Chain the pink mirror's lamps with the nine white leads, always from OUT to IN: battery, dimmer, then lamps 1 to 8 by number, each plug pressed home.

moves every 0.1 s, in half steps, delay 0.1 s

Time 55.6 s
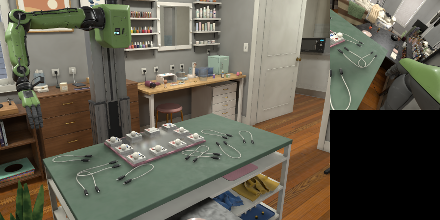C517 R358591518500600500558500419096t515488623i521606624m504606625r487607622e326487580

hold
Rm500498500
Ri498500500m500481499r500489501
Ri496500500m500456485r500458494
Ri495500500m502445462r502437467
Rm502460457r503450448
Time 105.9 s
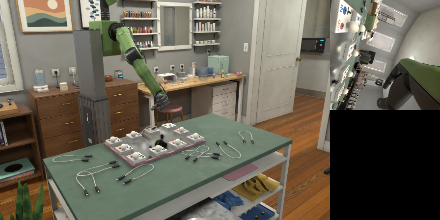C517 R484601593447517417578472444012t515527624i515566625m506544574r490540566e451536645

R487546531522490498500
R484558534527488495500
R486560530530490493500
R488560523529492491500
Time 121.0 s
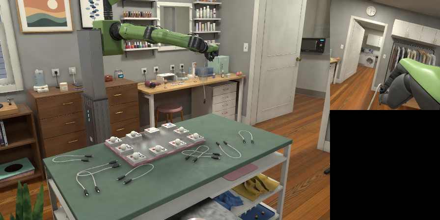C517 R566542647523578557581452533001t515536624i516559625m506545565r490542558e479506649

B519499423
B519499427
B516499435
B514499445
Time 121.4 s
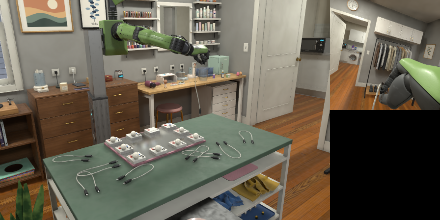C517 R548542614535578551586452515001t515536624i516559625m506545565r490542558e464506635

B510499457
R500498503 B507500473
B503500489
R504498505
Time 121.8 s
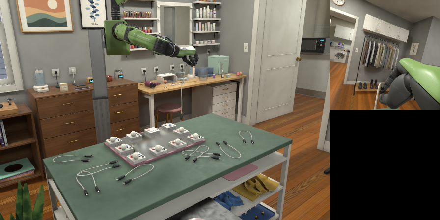C517 R534542597542578546587452504001t515536624i516559625m506545565r490542558e453506629

hold
hold
hold
hold
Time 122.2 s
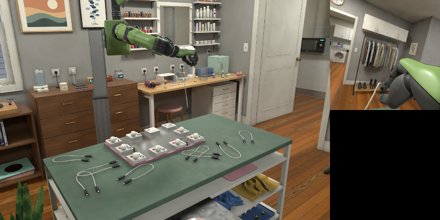C517 R535542597542578546587452503001t515536624i516559625m506545565r490542558e453506629

hold
hold
hold
hold
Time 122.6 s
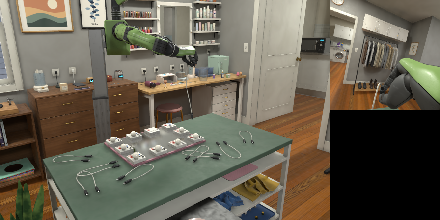C517 R535542597542578546587452503001t515536624i516559625m506545565r490542558e453506629

R500504500
R500508500e500508500
hold
hold
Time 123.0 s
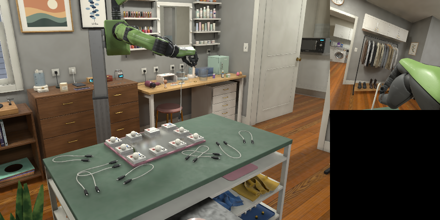C517 R535543597542578546587452503001t515536624i516559625m506545565r490542558e453507629

hold
R500500503
hold
hold
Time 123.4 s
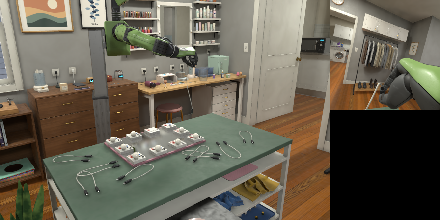C517 R535543597542578546587452503001t515536624i516559625m506545565r490542558e453507629

hold
hold
hold
hold
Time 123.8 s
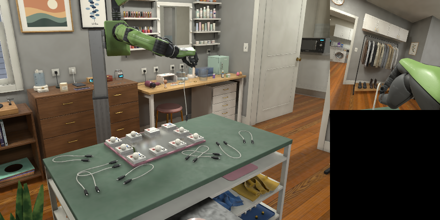C517 R535543597542578546587452503001t515536624i516559625m506545565r490542558e453507629

hold
hold
hold
R502498506502498499500
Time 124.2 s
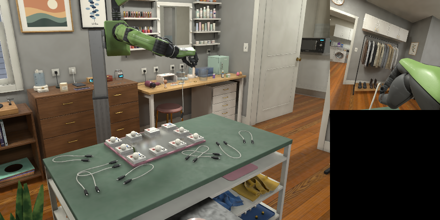C517 R535543597542578546587452503001t515536624i516559625m506545565r490542558e453507629

R506496513503496497500
R508500522506494498500
R511506529506494498500
R513512538509492498500
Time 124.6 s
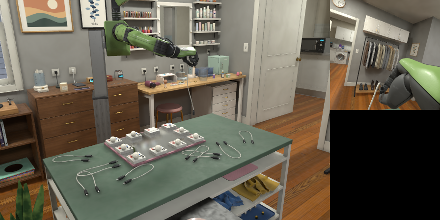C517 R536543599542577549587450504001t515536624i516559625m506545565r490542558e453508629

R515512547510490497500
R518514556513488494500
R520516562515488493500
R518516566515488493500
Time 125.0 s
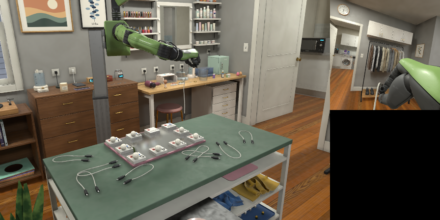C517 R539545609540572557585448507001t515536624i516559625m506545565r490542558e452510629

R518512566512488493500
R515508563512488493500
R513506557511490494500
R510506546509492495500t500505499i501494498m500500501r500500501
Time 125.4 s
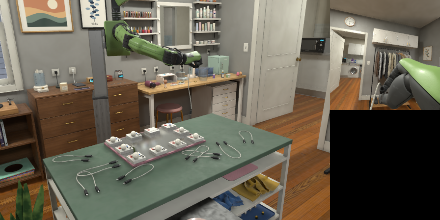C517 R543548622538564566582443509001t515536624i516559625m506545565r490542558e452515629

R508504538507494496500
R505504527506496498500
R504502520505498496500
R502500512503498497500
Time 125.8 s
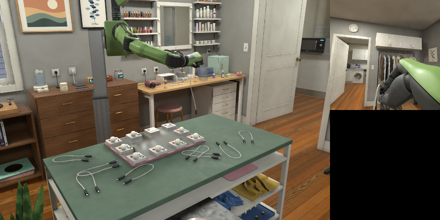C517 R545549631536560572580440509001t514535624i516558625m506544566r490542558e451518630

hold
hold
hold
hold
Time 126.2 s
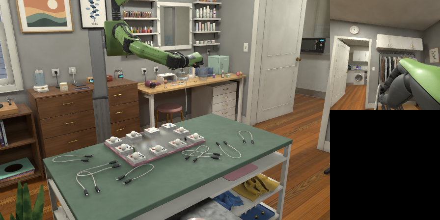C517 R545549632537558573579439509001t514535624i516558625m506544566r490542558e451519630

hold
hold
hold
hold
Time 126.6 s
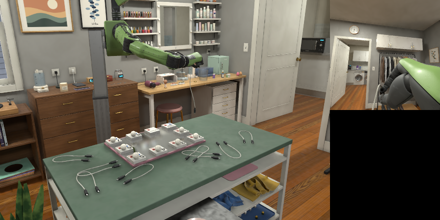C517 R545549632537558573579439509001t514535624i516558625m506544566r490542558e451519630

hold
Rt502506498i501496499
hold
hold
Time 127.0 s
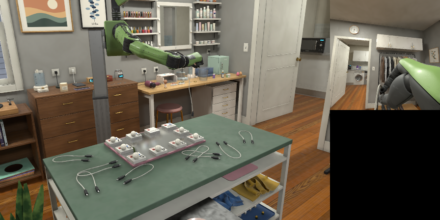C517 R545549632537558573579439509001t514535624i516558625m506544566r490542558e451519630

hold
hold
hold
hold
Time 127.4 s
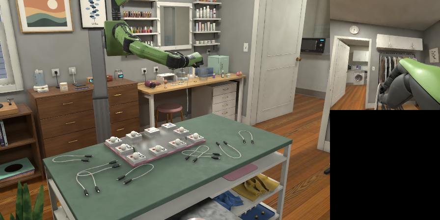C517 R545549632537558573579439509001t515536624i516558625m506544566r490542558e451519630

hold
hold
hold
hold
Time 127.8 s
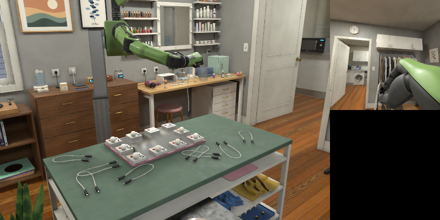C517 R545549632537558573579439509001t515536624i516558625m506544566r490542558e451519630

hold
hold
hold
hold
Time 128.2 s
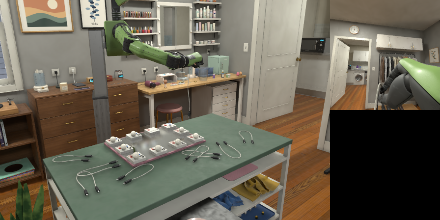C517 R545549632537558573579439509001t515536624i516558625m506544566r490542558e451519630

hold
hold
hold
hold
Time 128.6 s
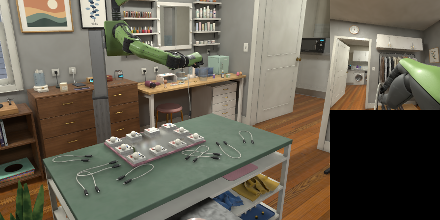C517 R545549632537558573579439509001t515536624i516558625m506544566r490542558e451519630

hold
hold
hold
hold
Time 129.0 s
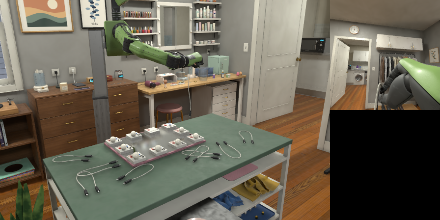C517 R545549632537558573579439509001t515536624i516558625m506544566r490542558e451519630

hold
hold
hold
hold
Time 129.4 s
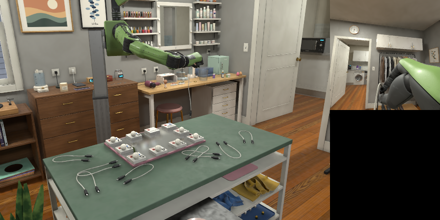C517 R545549632537558573579439509001t515536624i516558625m506544566r490542558e451519630

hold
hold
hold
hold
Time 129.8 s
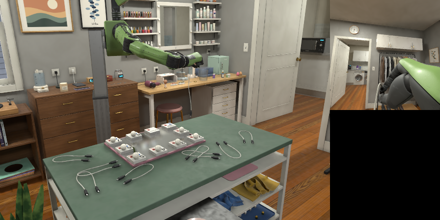C517 R545549632537558573579439509001t515536624i516558625m506544566r490542558e451519630

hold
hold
R500516500500504503500
R500538500500508503500
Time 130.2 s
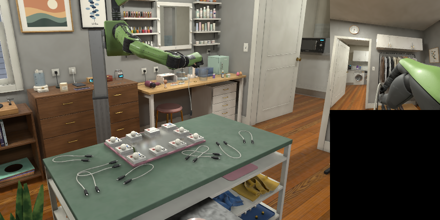C517 R545549632537558573579439509001t515536624i516558625m506544566r490542558e451519630

R496566498502512506500
R488586495504516507500
R474598488502516512500
R458598480500512516500
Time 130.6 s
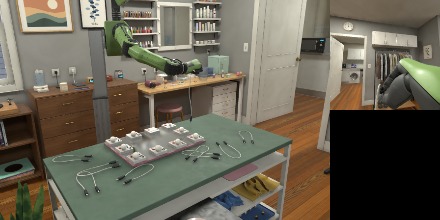C517 R544561631540559571582442502001t515536624i516558625m506544566r490542558e449525631

R441590473497508518500
R429578468495504519500
R420564463495500522500i500494498
R413556461495498522500
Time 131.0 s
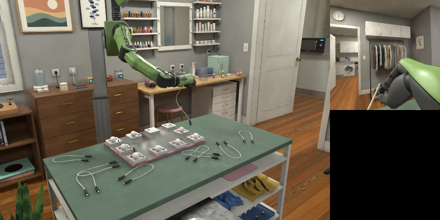C517 R533580626537564567588452497000t515536624i516558625m506544566r490542558e444531631

R410550460495498522500
R408548462495500522500
R407544460497502521500t501507498i501494498
R406544461497504521500t502505499i501495499m500500499r500500499
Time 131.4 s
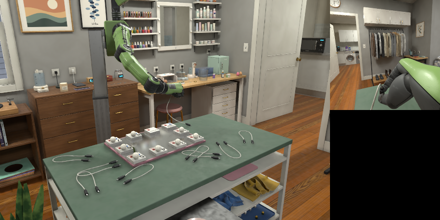C517 R515591618526571566594466499001t515536624i516558625m506544566r490542558e439530630

R406544461494506521500t501505499
R407546463494506521500
R407548463493510519500m500500501r500500501
R408552464490514516500
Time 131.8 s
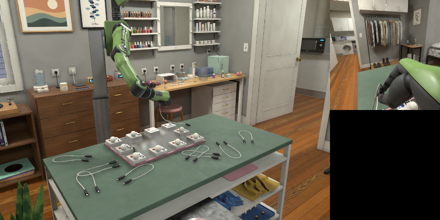C517 R495601610518576562598480496001t516536624i516558626m506544565r490542558e433531630

R415560466489516515500
R425564472487518513500
R442556478489518509500
R462540485491514505500
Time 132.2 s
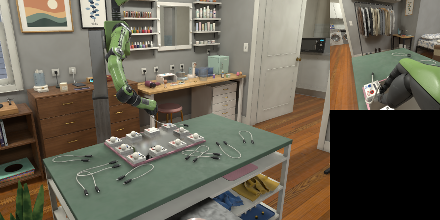C517 R477613603517582555598490486001t516536624i516558626m506544566r490542559e426536631

R481522495
R493508501497502503500
hold
hold
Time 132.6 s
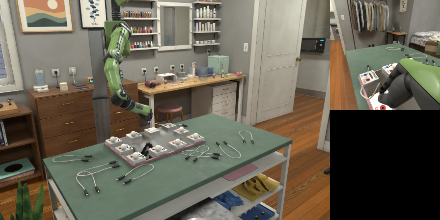C517 R472619601518584551598491480001t516536624i516558626m506544566r490542559e423538633

hold
R500498500
hold
hold
